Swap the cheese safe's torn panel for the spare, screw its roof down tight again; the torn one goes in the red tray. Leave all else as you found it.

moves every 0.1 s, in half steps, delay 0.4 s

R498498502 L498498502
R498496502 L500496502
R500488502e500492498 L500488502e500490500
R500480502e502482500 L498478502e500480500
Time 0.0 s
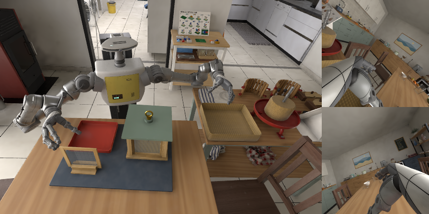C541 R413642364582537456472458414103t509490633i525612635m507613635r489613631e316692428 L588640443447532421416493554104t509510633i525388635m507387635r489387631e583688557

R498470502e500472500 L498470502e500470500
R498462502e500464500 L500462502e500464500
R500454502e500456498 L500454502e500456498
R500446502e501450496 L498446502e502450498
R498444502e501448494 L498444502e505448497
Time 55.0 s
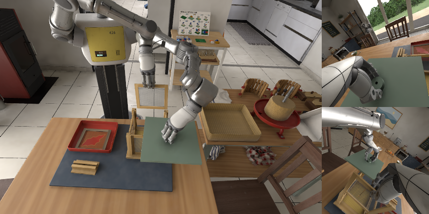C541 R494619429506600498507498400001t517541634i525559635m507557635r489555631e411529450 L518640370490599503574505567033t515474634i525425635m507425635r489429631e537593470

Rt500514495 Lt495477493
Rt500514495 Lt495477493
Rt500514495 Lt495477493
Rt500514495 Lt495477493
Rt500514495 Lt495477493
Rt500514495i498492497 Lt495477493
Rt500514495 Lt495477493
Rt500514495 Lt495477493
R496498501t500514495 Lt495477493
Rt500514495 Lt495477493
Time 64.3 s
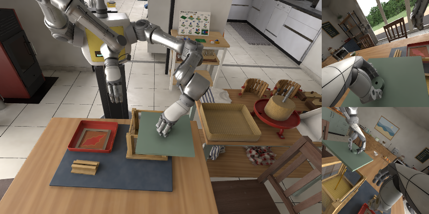C541 R452631418505598481520480404049t513518634i525583636m507583636r488584632e388522444 L512640380491600503574505567033t515474634i525425635m507425635r489429631e547594480

R449494489494498501500 L465496552t494477493
R466496495496500501500 L470496545500502500500t494477493
R482498498 L477496534t494477493
R492498500 L483496525t494477493
L486496520t494477493
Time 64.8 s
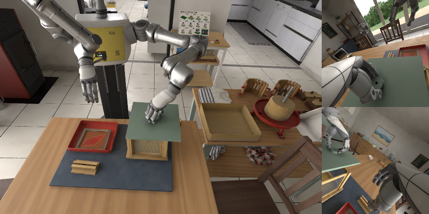C541 R429628413509595471525470408049t513518634i525583636m507583636r488584632e365519443 L500640396492600503574504567033t515474634i525425635m507425635r489429631e557591493

L489494516t494477493
L492494511t494477493
Lt494477493
Lt494477493
Lt494477493
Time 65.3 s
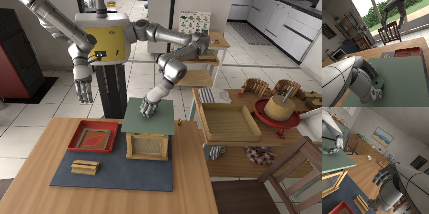C541 R423628411509595469525468409049t513518634i525583636m507583636r488584632e362518443 L494640405492600503575504566033t515474634i525425635m507425635r489429631e559590497

Lt494477493
Lt494477493
Lt494477493
Lt493477493
Lt493477493
Lt493477493
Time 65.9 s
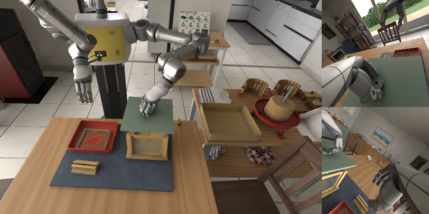C541 R423628411509595469525468409049t513518634i525583636m507583636r488584632e362518443 L493640407492600503575504566033t515474634i525425635m507425635r489429631e559590498

Lt493477493
Lt493477493
L498496502t493477493
L500496500t493477493
Lt493477493
L498496502t493477493
Lt493477493
Lt493477493
L498498502t493477493
L496508501500500498500t493477493
L496516501t493477493
L498518502t493477493
L498520502t493477493
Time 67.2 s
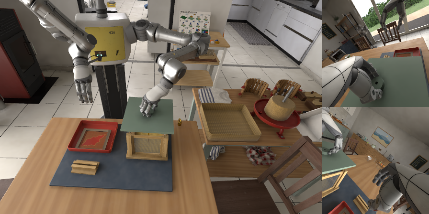C541 R423628411509595469525468409049t513518634i525583636m507583636r488584632e362518443 L493640407492600503575504566033t515474634i525425635m507425635r489429631e559590498

L498524502t493477493m500507498
L497526504t493477493
L497526504t493477493
L498524502t493477493
L498518502t493477493
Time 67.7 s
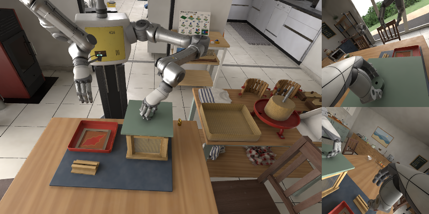C541 R423628411509595469525468409049t513518634i525583636m507583636r488584632e362518443 L493646406492600503575504566033t515474634i525425635m507425635r489429631e559592497

L498510502t493477493
L498502502t493477493
Lt493477493
Lt493477493
Lt493477493
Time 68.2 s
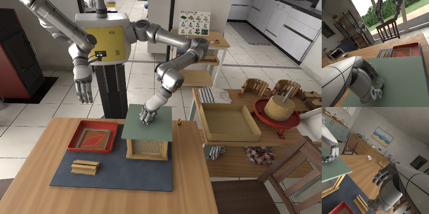C541 R423628411509595469525468409049t513518634i525583636m507583636r488584632e362518443 L493653407492600503575504566033t515474634i525425635m507425635r489429631e559597497

L498502502t496486496i499508498m500505498
Lt499498500i500501500m500501500
Lt500501500i500499500m500499500r500499500
hold
Li500499500m500499500r500498500
Lt500501500i500499500m500499500r500498500
Lt500502500i500498500m500497500r500497500
Lt500503500m500498500r500498500
L497496504m500499500
L497486504t499503500i500501500
L501468504i500501500
L510450512498500498500t500500501i499500500r500496500
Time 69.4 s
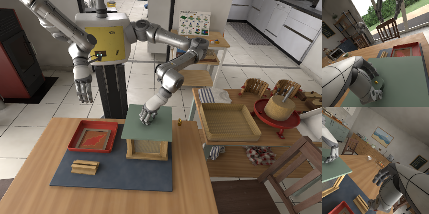C541 R423628411509595469525468409049t513518634i525583636m507583636r488584632e362518443 L493653406493600503575503566038t514476633i525422635m507421635r489426631e559597497

L525448530495502495500m499500500r500495500e517466528
L548468553488504489500i500499500e531466566
L571486570484504487500
L578496577483506484500
L578498577483506484500
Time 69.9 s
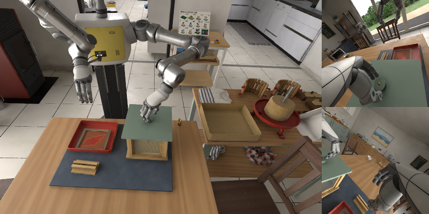C541 R423628411509595469525468409049t513518634i525583636m507583636r488584632e362518443 L495646408494600502575503566041t514478634i525422635m507421635r489423631e560594499

L576498577485506485500
L576498577485506485500
L576500577485506485500
L574508575487506485500
L571524570492510488500
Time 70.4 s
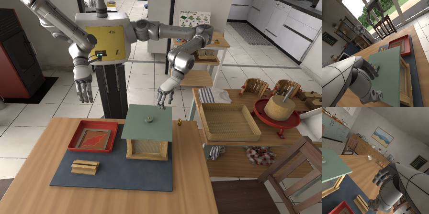C541 R423628411509595469525468409049t513518634i525583636m507583636r488584632e362518443 L515643426507599487578503562041t514478634i525421635m506421635r489420631e569586523

L561546560499516494500t501497500i500502500m500502500r500503500
L545574540510522500500t501494499m500501500
L527594520519524506500t500498500i499500500r500501500
L513602507525524509500t500499500i499500500r500501500e511560439
L504598501524522511500t500491498i500505499m500503499e507564426
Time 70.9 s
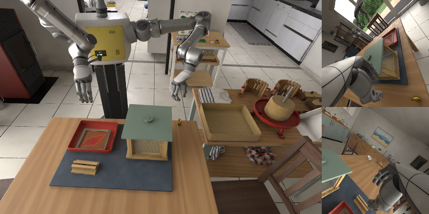C541 R423628411509595469525468409049t513518634i525583636m507583636r488584632e362518443 L534646444517595474582501557041t514478634i525421635m506421635r489420631e569575551

L498586498525522509500t500501500i501502500m500502500
L498576500521518506500
L498566502517514506500t499505501
L500556502511510504500
L500544500506506501500
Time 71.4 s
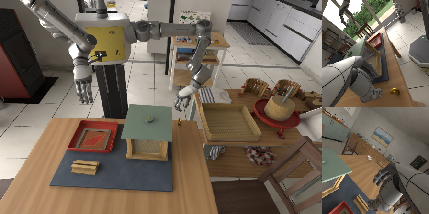C541 R423628411509595469525468409049t513518634i525583636m507583636r488584632e362519443 L541673450505599489593500537029t515470633i525425635m506424635r489424631e571586543

L498532500
L498520502
L498510502500500500500
hold
hold
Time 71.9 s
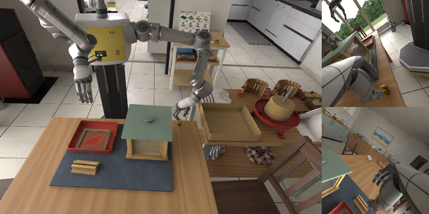C541 R423628411509595469525468409049t513518634i525583636m507583636r488584632e362518443 L541689450500600500596500527035t514475634i525424635m506424635r489424631e570599532

hold
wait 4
L498518502500496500500
L500538500500492500500
L500552500
L498554502t500498500i500501500m500501500r500502500e493530484
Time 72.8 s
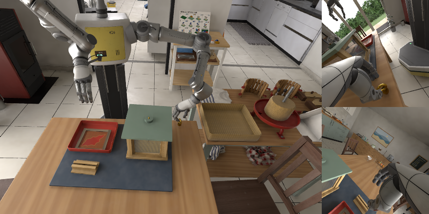C541 R423628411509595469525468409049t513518634i525583636m507583636r488584632e362518443 L541691450500600500596500526035t514475634i525424635m506424635r489424631e570601531

L498544502498498498500t501494500i500504500m500505500r500505500
L498528502r500505500
L497512504t501495500i500504500m500505500r500505500
L498502502500500500500t501496500i500504500m500505500r500505500
Lt500501500i500504500m500505500r500505500
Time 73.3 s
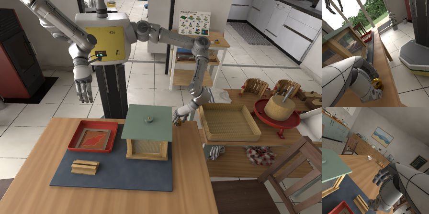C541 R423628411509595469525468409049t513518634i525583636m507583636r488584632e362518443 L541703450499600500595501530033t515474634i525425635m506425635r489425631e569607529

Li500504500m500505500r500505500
Li500504500m501500500r500505500
Li500504500m500499500r500505500
Li500505500r500506500
Li499505500r500506500
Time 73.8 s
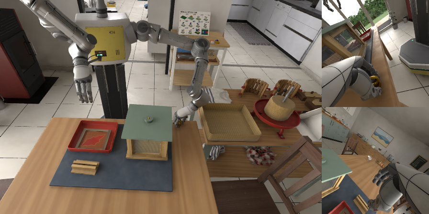C541 R423628411509595469525468409049t513518634i525583636m507583636r488584632e362518443 L541705450500600500595500531021t515469634i525432635m506433635r489434631e568609528

Lt501494499i499502499m500502499r500500499
Lt501485497i499504498m500504499r500498500
Lt502478493i499508496m500506498
Lt501483495i499508497
L498488502t501483495i498510497m500508498r500501500
